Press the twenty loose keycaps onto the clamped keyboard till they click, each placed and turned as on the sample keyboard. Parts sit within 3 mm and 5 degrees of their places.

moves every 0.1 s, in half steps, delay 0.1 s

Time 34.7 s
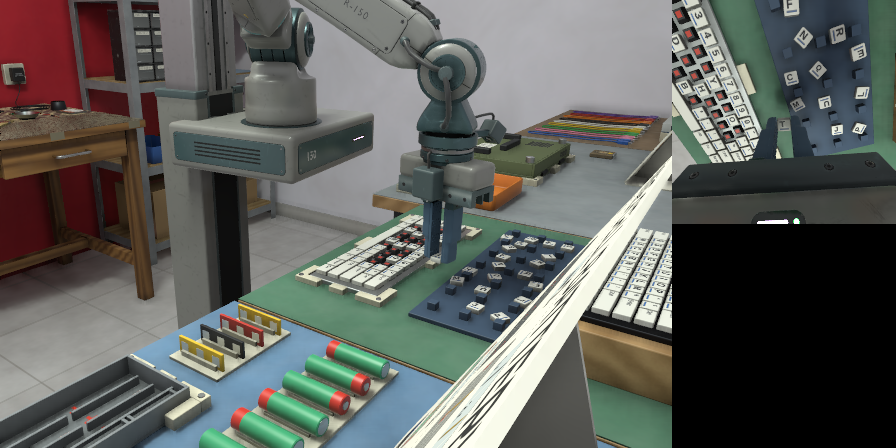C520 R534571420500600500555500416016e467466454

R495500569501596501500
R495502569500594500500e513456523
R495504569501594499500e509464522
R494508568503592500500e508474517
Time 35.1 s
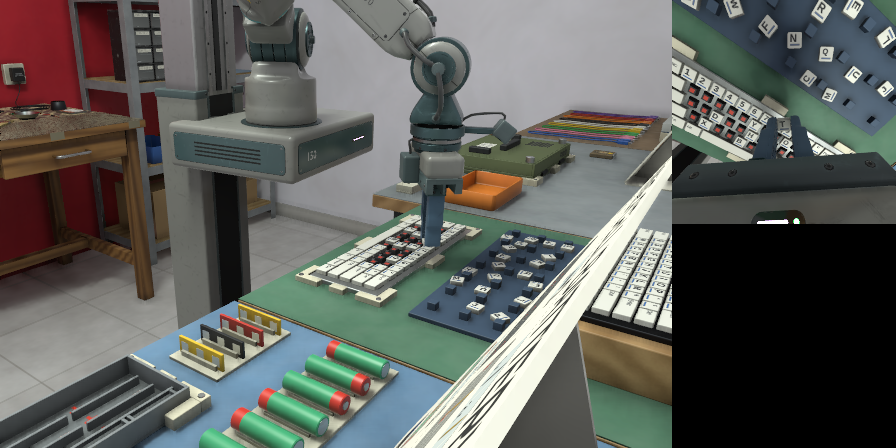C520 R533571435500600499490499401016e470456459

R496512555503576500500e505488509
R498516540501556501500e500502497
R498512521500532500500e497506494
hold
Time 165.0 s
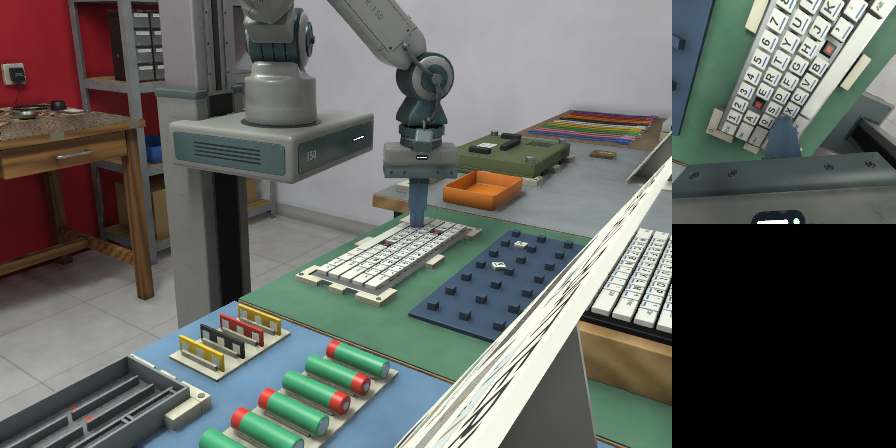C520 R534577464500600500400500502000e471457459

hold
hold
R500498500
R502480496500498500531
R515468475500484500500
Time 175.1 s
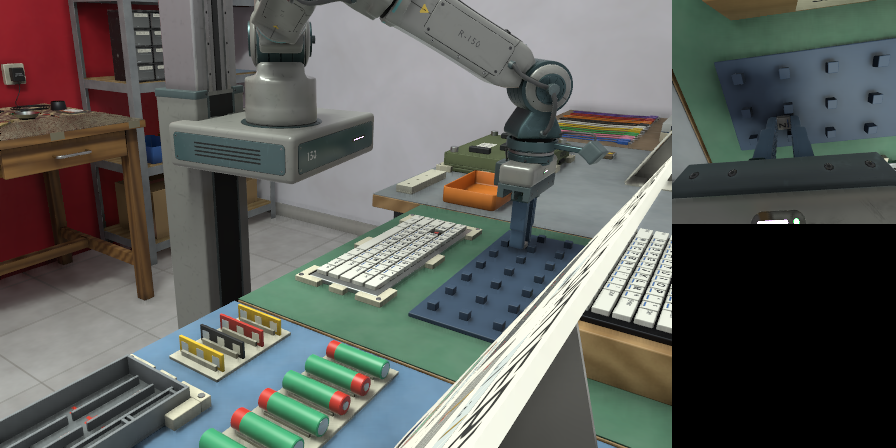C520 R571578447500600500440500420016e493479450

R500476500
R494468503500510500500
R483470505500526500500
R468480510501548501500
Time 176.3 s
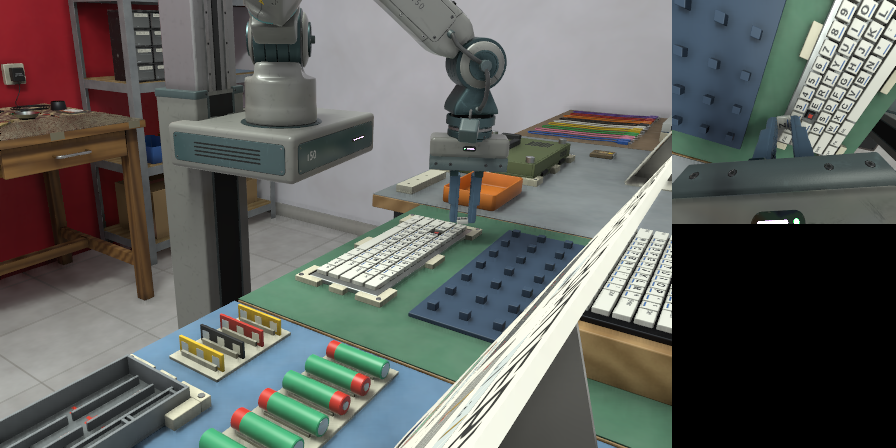C520 R547571456500600500405500531016e480457459

R460516512500560500500
R476516509500538500500
R490508504501518501500
R497502503
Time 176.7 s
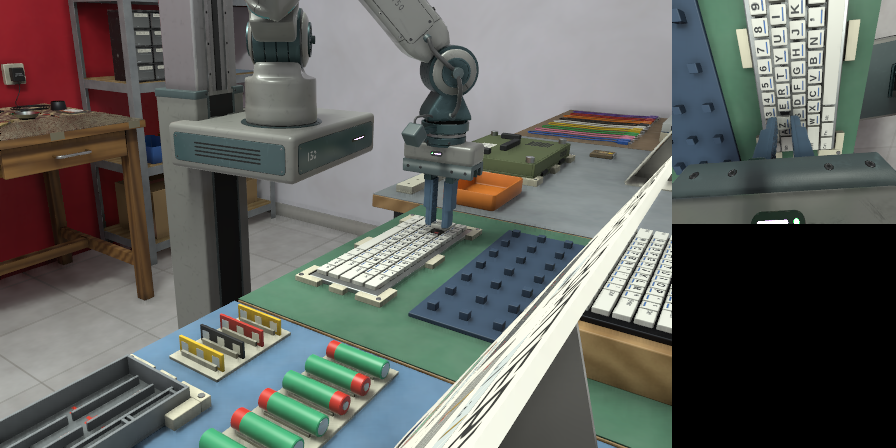C520 R541574458500600500419500558016e478454461

hold
hold
R500504500500498500492
R503510500500498500492
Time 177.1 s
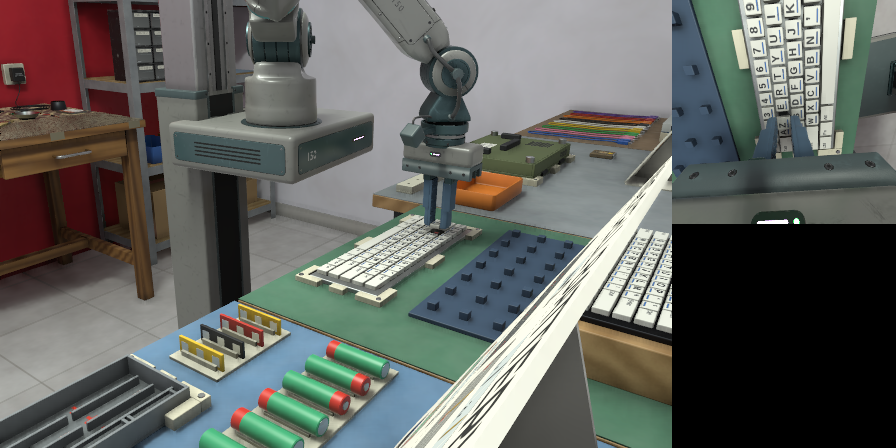C520 R541575458500600500418500558016e479454460

R503512500500500500492
R500510500
R500506500
R500504500499500499510
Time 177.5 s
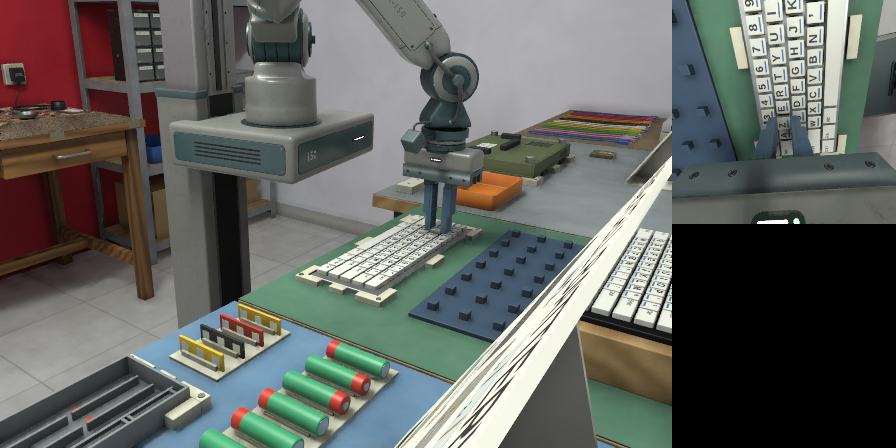C520 R541576458500600500419500558016e480456459

R500500500499500499504
hold
hold
hold
R500496500
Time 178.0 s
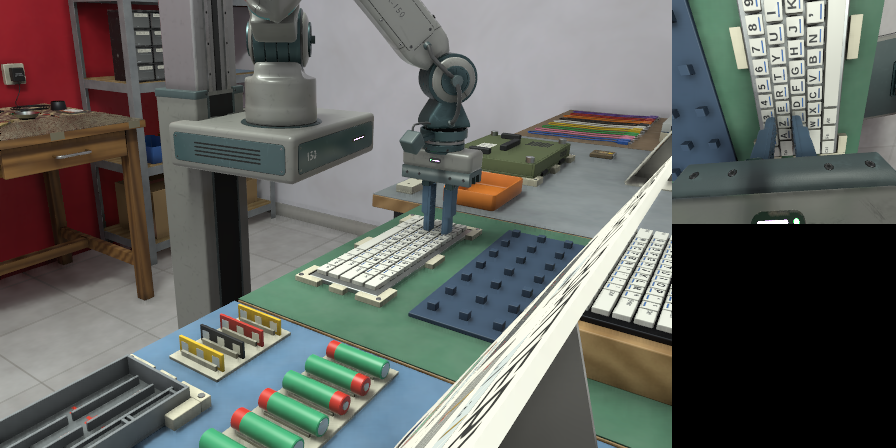C520 R541576458500600500419500558020e479455460

R500490500
hold
R499496499500498500480
hold
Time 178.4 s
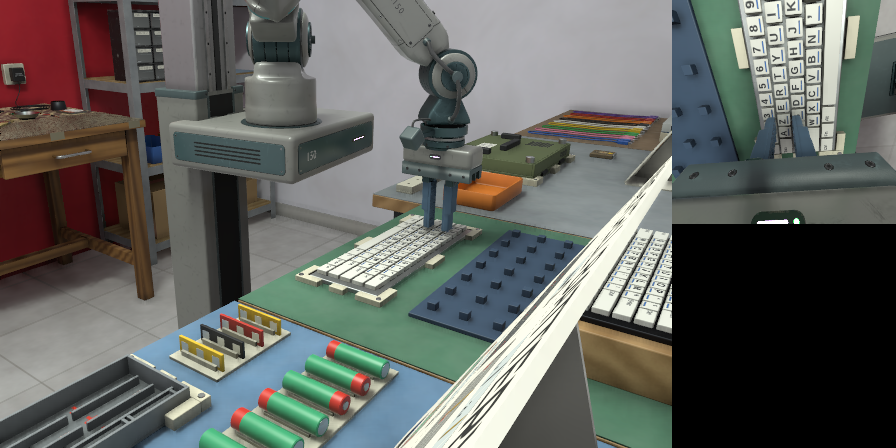C520 R541575458500600500418500558008e479455460

R500500497500500500500
hold
R500502500
R499508501
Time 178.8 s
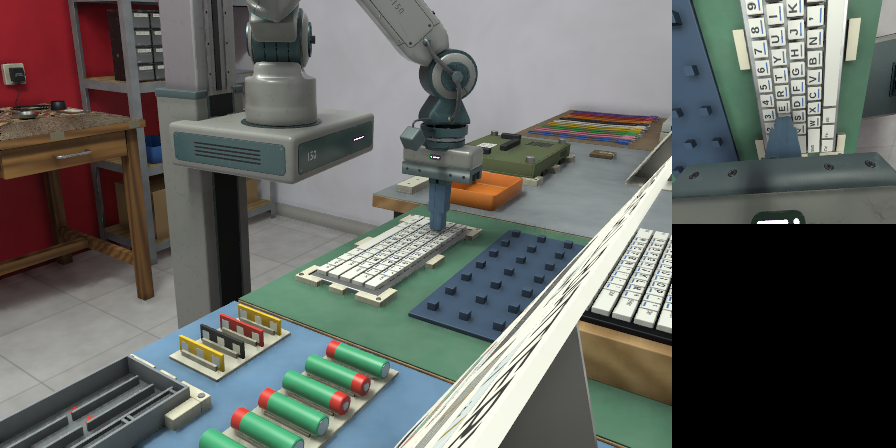C520 R541575457500600500418500558000e479455460

R499514501
R500516500
R501516501
R501516501
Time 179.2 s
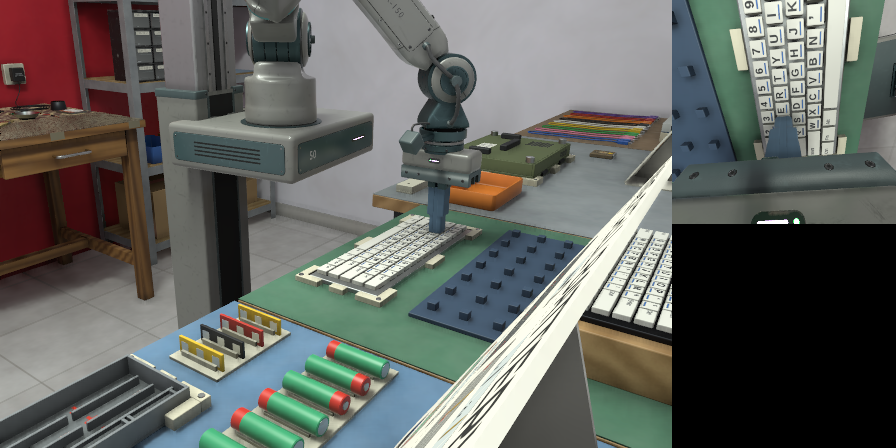C520 R541577458500600499418501558000e480455460

hold
hold
R500496500
R500474500501500501540
R497444497500500500540
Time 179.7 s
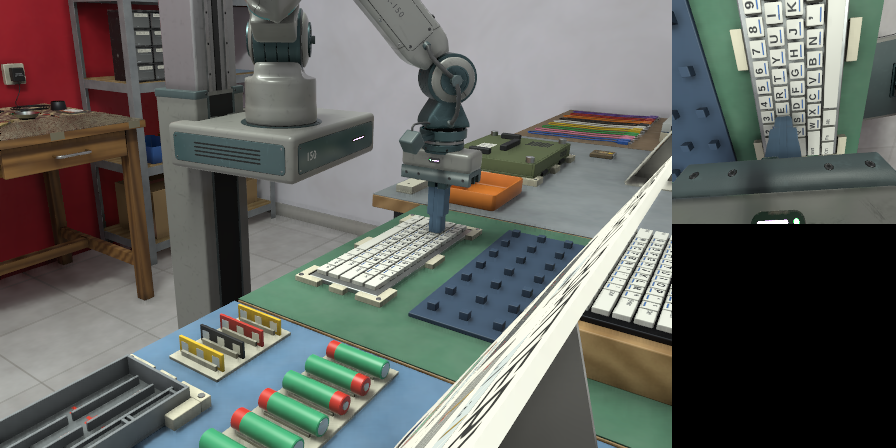C520 R541575457500600500418500558003e479454460

R492422494500500500540
R484412488500500500540
R477410483500500500540
R467416479500500500538
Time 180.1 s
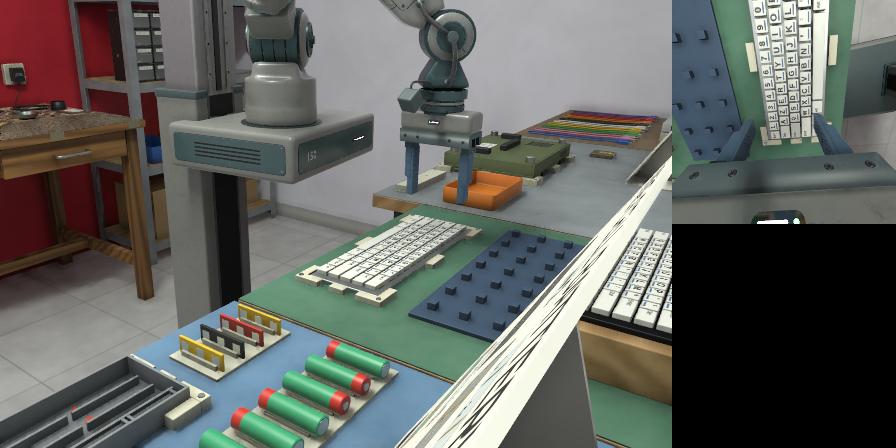C520 R538557455500600499418500558083e470445468

R463424477
R468442477
R477460483
R488480492
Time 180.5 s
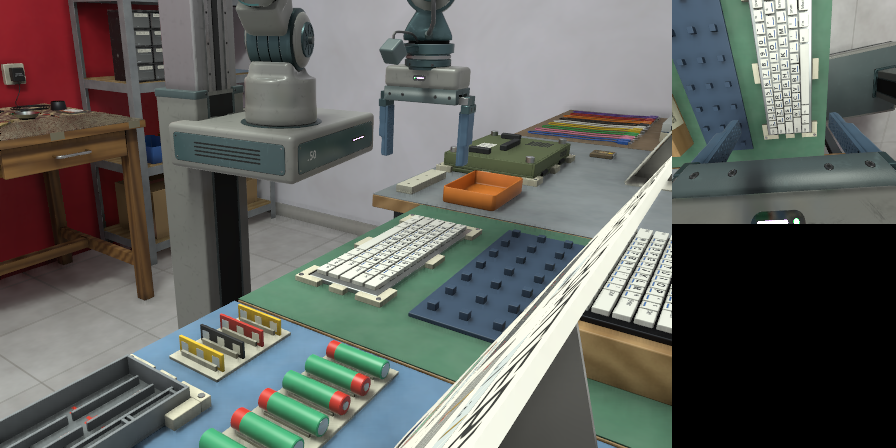C520 R532545451500600500418500558110e461439474

hold
R500500500
hold
hold
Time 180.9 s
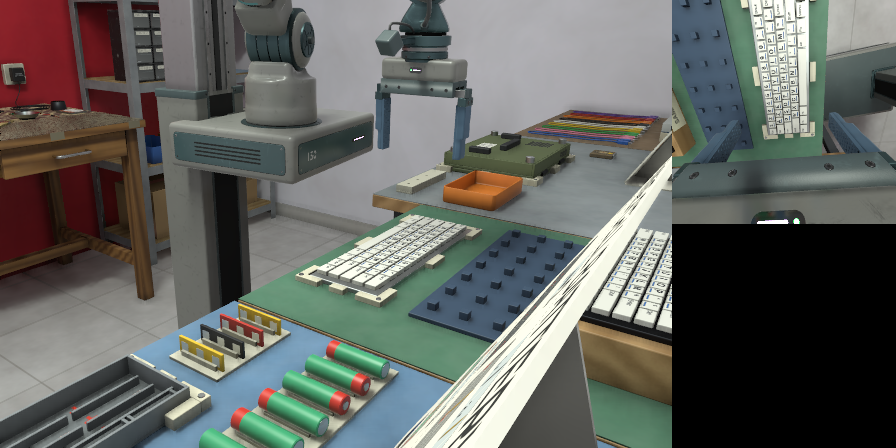C520 R531544451500600500418500558110e461439475

hold
hold
hold
hold
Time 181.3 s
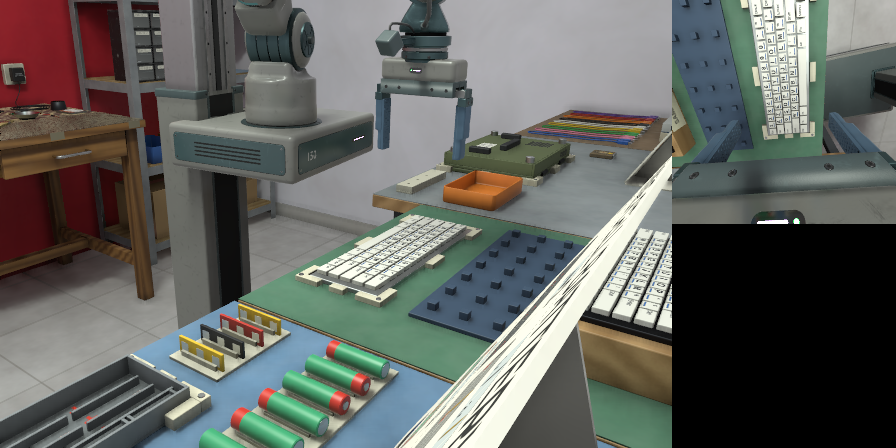C520 R531544451500600500418500558110e461439475

hold
hold
hold
hold
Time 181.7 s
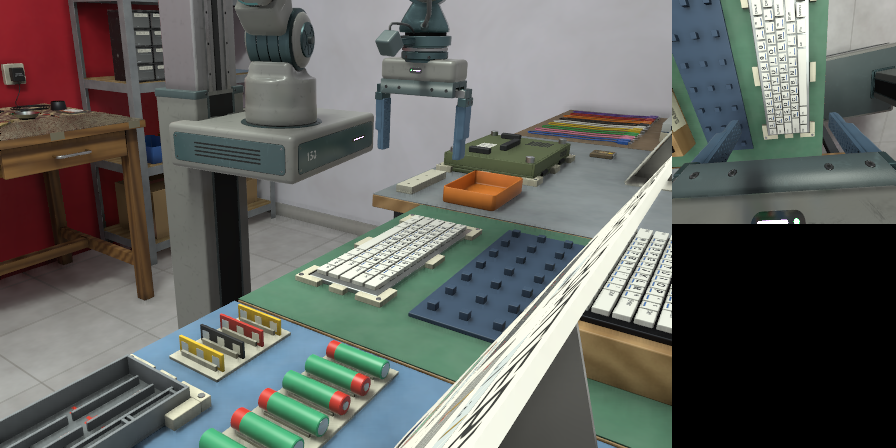C520 R531544451500600500418500558110e461439475

done
